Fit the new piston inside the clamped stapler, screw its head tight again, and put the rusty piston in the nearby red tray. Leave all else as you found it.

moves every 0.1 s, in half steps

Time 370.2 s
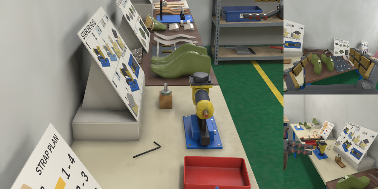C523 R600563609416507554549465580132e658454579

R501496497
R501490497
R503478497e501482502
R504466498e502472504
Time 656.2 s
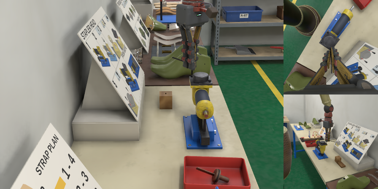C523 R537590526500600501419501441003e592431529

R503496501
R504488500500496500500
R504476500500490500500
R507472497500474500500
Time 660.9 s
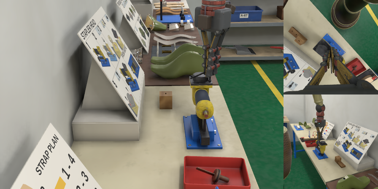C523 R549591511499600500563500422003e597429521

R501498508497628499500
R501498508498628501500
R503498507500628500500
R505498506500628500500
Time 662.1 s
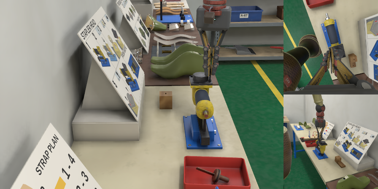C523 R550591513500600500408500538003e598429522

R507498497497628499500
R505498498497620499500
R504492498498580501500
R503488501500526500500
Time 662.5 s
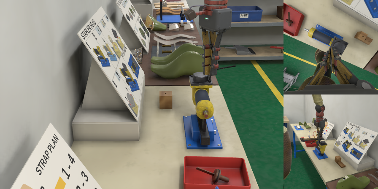C523 R551591513500600500460500592003e598428522

R502488504500458500500
R500492504500406500500
R498496505502378499500
R496498506503372501500
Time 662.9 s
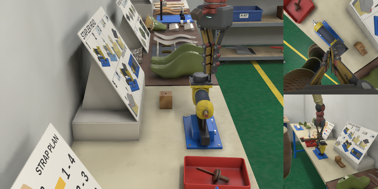C523 R551590513500600500421500562003e599428522

R497498503503370501500
R497496503500370500500
R496496502502372499500
R496496502502372499500
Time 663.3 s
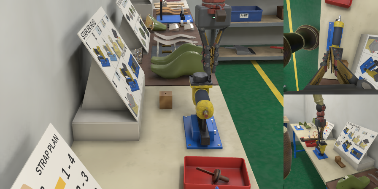C523 R549590513501600500403501478003e598428522

R497498499503372501500
R498496496501370502500
R500496496501370502500
R501496497502372499500
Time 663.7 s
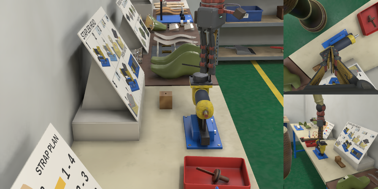C523 R549590512500600500456500410003e598428521

R501498497502372499500
R501498497502372499500
R503496497501370502500
R505496498501370502500
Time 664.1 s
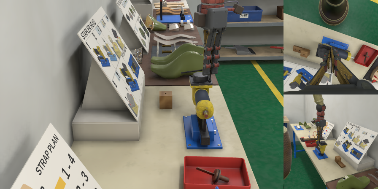C523 R549590512500600500541500409003e598428521

R507496497503372501500
R508496499503372501500
R506496499502372499500
R507498501502370499500
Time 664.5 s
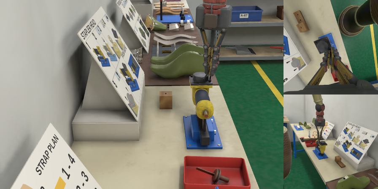C523 R550590511500600500597500474003e598428521

R506498504502370499500
R508498503501372502500
R509496505501372502500
R507496506501380502500
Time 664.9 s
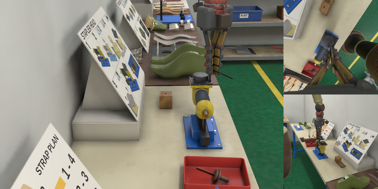C523 R551590511500600500581500559003e599428521

R504496505500420500500
R501496502500466500500
hold
hold
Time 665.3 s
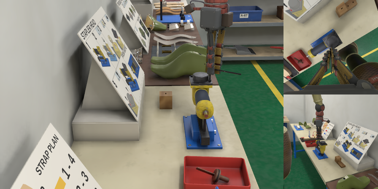C523 R551590511500600499555500583003e599428521

R503496503500500500500
hold
hold
R503498503
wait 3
R503502501
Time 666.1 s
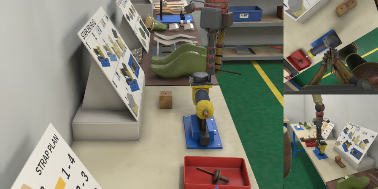C523 R551590512500600500555500583003e599428521

R503506501
hold
hold
hold
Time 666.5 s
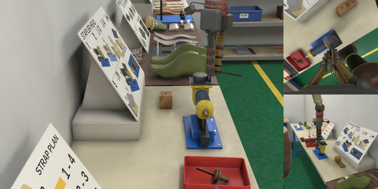C523 R551591511500600500555500583003e598428521

R500498500500548500500
R499498498500598500500
R497498499497626499500
R498498501496628500500
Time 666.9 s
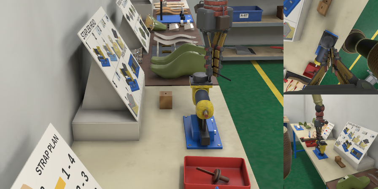C523 R550591511500600500594500534003e598429520

R496498502497630499500
R497498503500630500500
R497498503500630500500
R498498505498628501500
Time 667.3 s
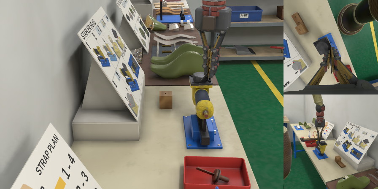C523 R549591511500600500585500448003e597429520

R499498507498628501500
R501498508498630501500
R501498508498630501500
R503498507497630499500
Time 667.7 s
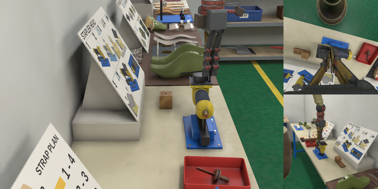C523 R548591512500600500513500401003e597429521

R504498509497628499500
R506498508499628498500
R508498507500628500500
R507498506500630500500
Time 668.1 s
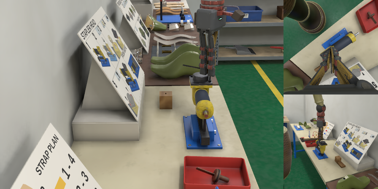C523 R549591513500600500432500427003e597429522

R509498505498630501500
R509498505497628499500
R508498503497628499500
R510500502497630499500
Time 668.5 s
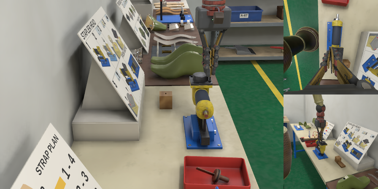C523 R550591513500600500400500507003e597429522

R509498500499630498500
R508500499497630499500
R508500499497628499500
R507498497498620501500
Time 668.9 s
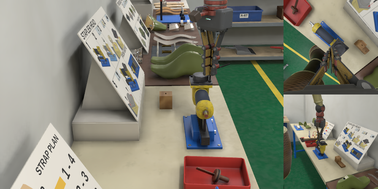C523 R551591513500600499442500582003e598429522

R505494498500580500500
R503490501499526498500
R502488504499458498500
R501490506500406500500
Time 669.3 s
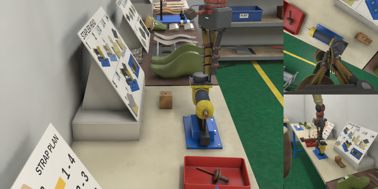C523 R551590513501600500446501584003e598428522

R498494505503376501500
R497496503503370501500
R495496502503372501500
R497498503502372499500
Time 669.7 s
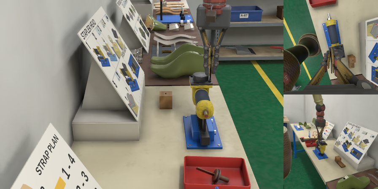C523 R550590513500600500401500512003e598428522

R497498503502372499500
R496496502500372500500
R497496499501372502500
R499496498501370502500
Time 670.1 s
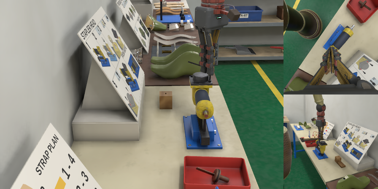C523 R549590513500600500428500431003e598428522

R501498497503370501500
R498496496502372499500
R500496496502372499500
R501496497502372499500
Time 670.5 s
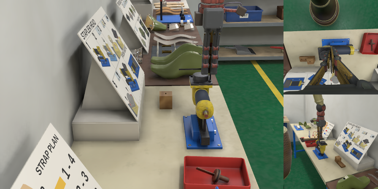C523 R549590512500600500508500400003e597428521

R503498497501370502500
R505498498501370502500
R507496497503372501500
R508496499503372501500
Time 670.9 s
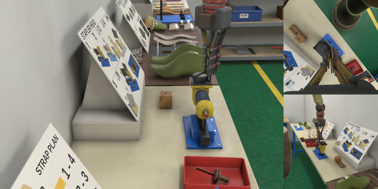C523 R549590511500600500582501443003e598428521

R506496499502372499500
R507498501502370499500
R507496501500370500500
R508496503501370502500
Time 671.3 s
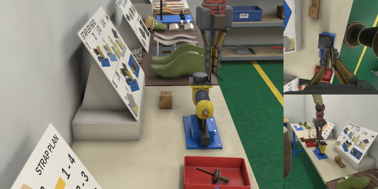C523 R550590511500600500596500528003e598428521

R507496506501372502500
R507498506503380501500
R504498505502420499500
R503496503500466500500
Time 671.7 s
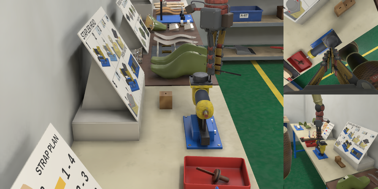C523 R551590511500600500557500582003e598428521

hold
R503496501
R503496501500500500500
R501500502
R501504502
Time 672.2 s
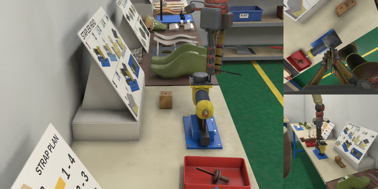C523 R551590511500600500556500583003e598428521

R501506502
hold
R503500501
hold
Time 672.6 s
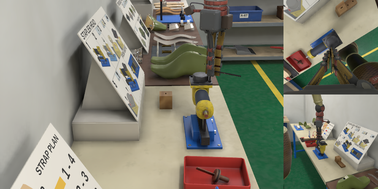C523 R551591511500600500556500583003e598429521

hold
R501498502498548501500
R500498500498598501500
R497498499498626501500
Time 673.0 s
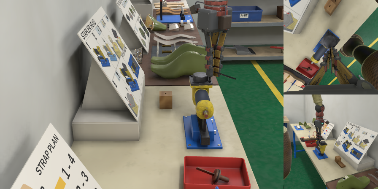C523 R550591511500600500585500552003e598429521

R497498499497628499500
R496498502497628499500
R497498503497630499500
R497498503498628501500
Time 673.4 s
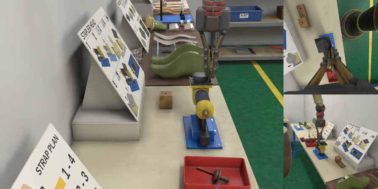C523 R549591511500600500594500467003e597429520

R498498505498628501500
R499498507498628501500
R499498507498630501500
R501498508498630501500
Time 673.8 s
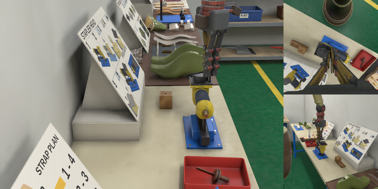C523 R549591512500600500535500406003e597429521

R501498508497630499500
R503498507497628499500
R504498509499628498500
R505498506500628500500
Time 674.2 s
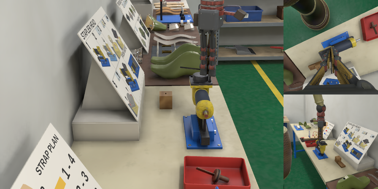C523 R549591513500600500449500414003e597429521

R507498506498628501500
R509498505498628501500
R509498505497630499500
R508498503497630499500
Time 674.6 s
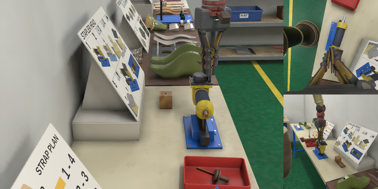C523 R550591513500600500401500485003e597429522

R510498502499628498500
R509498500500628500500
R508498499497628499500
R506498499497630499500
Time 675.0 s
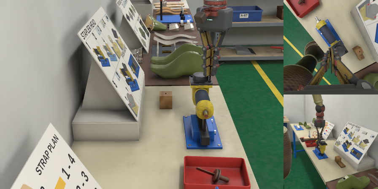C523 R551591513500600500425500567003e598429522

R505498498497622499500
R504494498500580500500
R503488501500524500500
R502488504500456500500
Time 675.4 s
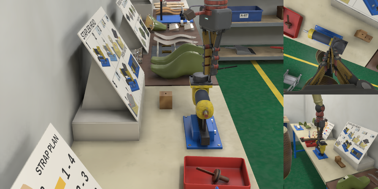C523 R551590513501600500460500591003e598428521

R501490506500406500500
R498496505503378501500
R495496504503372501500
R495498504502372499500
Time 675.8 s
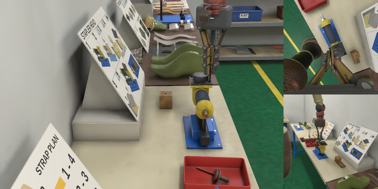C523 R550590513500600501406500533003e598428522

R497496503500372500500
R496496502500372500500
R498496501501372502500
R497498499503372501500
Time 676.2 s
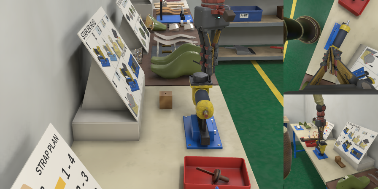C523 R549590513500600500414500448003e598428522

R499498498503370501500
R498496496502370499500
R501496497502370499500
R501496497502372499500
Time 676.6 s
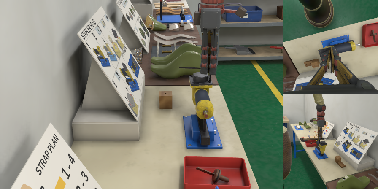C523 R549590512500600500487500401003e597428521

R503498497501372502500
R503496497501372502500
R505496496503370501500
R505496498503370501500
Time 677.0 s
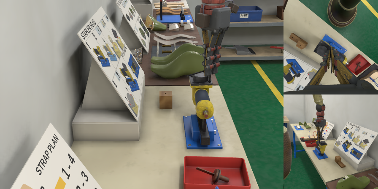C523 R549590511500600500568501427003e598428521

R508498499502372499500
R507498501502372499500
R507496501500372500500
R507496501501370502500
